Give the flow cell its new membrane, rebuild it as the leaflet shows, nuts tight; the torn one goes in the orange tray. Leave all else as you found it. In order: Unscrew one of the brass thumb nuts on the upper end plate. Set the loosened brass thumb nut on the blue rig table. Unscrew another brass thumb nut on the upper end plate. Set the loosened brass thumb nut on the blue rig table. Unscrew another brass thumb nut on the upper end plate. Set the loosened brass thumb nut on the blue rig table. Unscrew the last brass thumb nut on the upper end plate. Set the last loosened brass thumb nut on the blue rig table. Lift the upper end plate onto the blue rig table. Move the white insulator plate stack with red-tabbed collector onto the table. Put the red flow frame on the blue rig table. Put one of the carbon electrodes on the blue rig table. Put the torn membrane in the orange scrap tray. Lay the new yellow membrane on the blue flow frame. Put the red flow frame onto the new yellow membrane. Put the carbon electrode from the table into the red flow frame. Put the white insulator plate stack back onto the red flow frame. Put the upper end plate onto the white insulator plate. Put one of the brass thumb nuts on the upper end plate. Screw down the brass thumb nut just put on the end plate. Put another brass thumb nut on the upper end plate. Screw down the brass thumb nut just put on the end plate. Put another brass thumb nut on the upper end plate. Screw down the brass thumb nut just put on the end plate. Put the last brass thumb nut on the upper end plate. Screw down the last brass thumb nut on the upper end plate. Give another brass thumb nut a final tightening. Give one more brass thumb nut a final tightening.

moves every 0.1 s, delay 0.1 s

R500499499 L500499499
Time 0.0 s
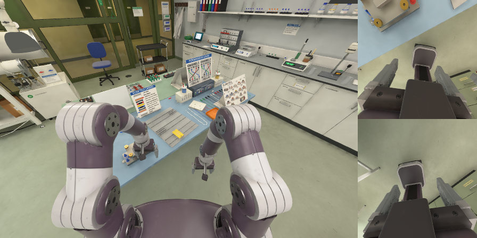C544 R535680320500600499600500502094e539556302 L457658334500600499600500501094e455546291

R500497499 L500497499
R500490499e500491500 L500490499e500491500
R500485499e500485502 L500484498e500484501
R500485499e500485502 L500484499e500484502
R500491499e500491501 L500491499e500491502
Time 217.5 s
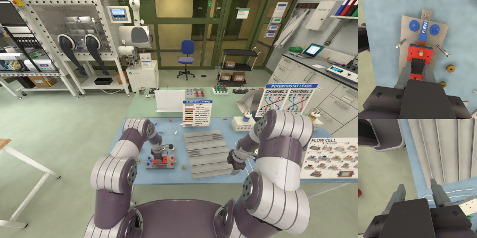C544 R578678324500600500498500600065e566557296 L467705353500600500500500600031e462586321

L500502500
L499499499
hold
hold
hold
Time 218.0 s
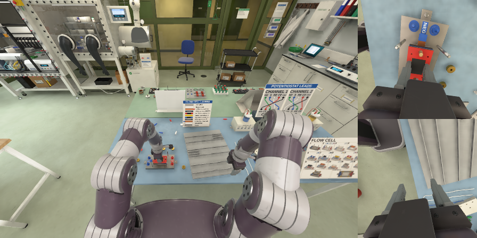C544 R578678325500600500498500600065e566557296 L467706353500600500500500600031e462586322

L500499499
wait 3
L500499499500500500513
L500498499
hold
hold
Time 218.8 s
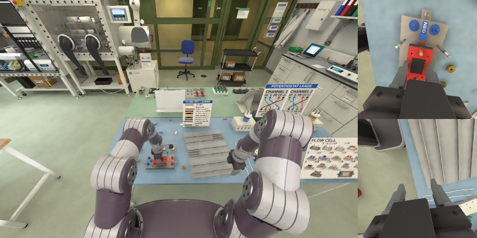C544 R578678324500600500498500600065e566557296 L467706353500600500500500600044e462586321

hold
hold
L499498499
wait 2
L500499499
hold
L500497499
L499490499
L499482499
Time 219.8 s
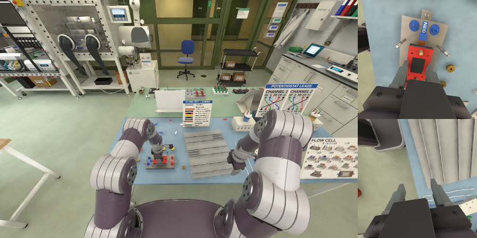C544 R578678324500600500498500600065e566557296 L467705353500600500500500600044e462585321

L499477498
L498475500500500500503
L487477505
L474481511500500500504
L462490515
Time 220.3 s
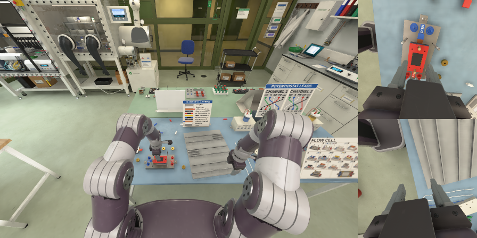C544 R578678325500600500498500600065e566557297 L465693354500600500500500600047e460576317

L455498518500500500505
L454503519
L454505518500500501504
L454508518
L456512518500500501504
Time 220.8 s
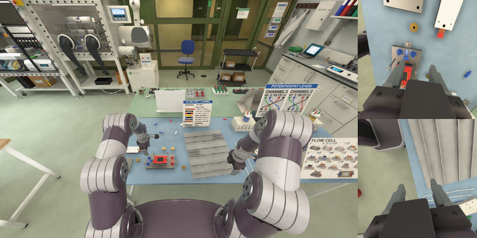C544 R578678324500600500498500600065e566557296 L442692364501600500500500600060e446580321

L456516518
L457519518501499501504
L458520517
L460520516501500501500
L468519513
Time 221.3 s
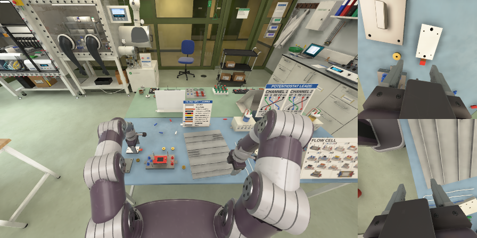C544 R578678324500600500498500600065e566557296 L418701374501600499499501600068e432596326

L479517508
L490510504
hold
hold
hold
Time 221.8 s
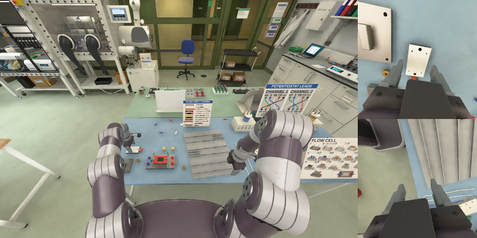C544 R578678324500600500498500600065e566557296 L408708379500600500499500600068e427608327

hold
hold
L500509499
L500518499
L500519499
